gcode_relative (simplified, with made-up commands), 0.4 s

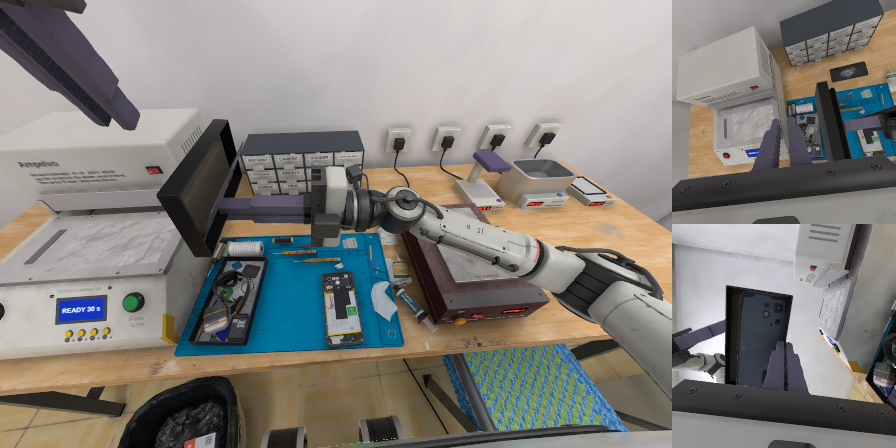R 410 127 265, 1 100 8, 1 8 -100, 2. L 418 205 401, 48 18 -86, -2 -98 -21, 13. Base. Head -5 46. Camera 150 -7 487, 70 -6 -72, -9 -100 0

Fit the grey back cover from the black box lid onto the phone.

T1 G91 G1 X0.8 Y0.1 Z-0.8 A2.2 B0.0 C0.0 S5.9
T2 G91 G1 X13.8 Y-90.6 Z-11.8 A11.2 B-0.3 C-0.3 S13.1
